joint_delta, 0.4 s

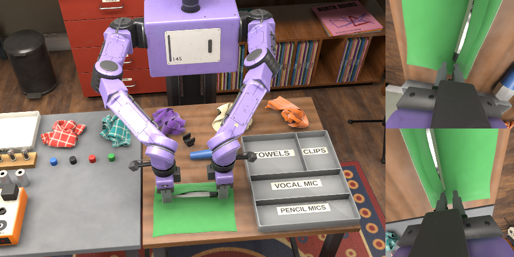R joints 98 14 72 50 -44 -99 -26, 647 -125 37, 4 0 -100, 100 0 4, 17. L joints 101 -4 56 34 -27 -96 -28, 647 46 37, 4 0 -100, -100 -1 -4, 17. Torso joints 616. Base. Camera 1461 -80 1177, -69 4 -72, 8 100 -2

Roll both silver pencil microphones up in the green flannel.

R524522477548410624564503 L532524480566410633569503 B500500500
